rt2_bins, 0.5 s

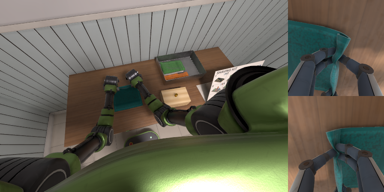R 603 -74 46, 0 0 -100, -100 0 0, 0, tips 0 -7 142, 12 8 145, -12 8 145. L 602 71 45, 0 0 -100, 100 0 0, 0, tips 0 8 143, 12 -7 145, -12 -7 145. Base. Camera 93 -19 859, 41 -13 -90, -31 -95 0

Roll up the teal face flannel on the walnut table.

0 122 129 126 128 110 128 255 128 128 128 128 128 128 128 128 128 122 129 126 128 110 128 255 128 128 128 128 128 128 128 128 128 128 128 128
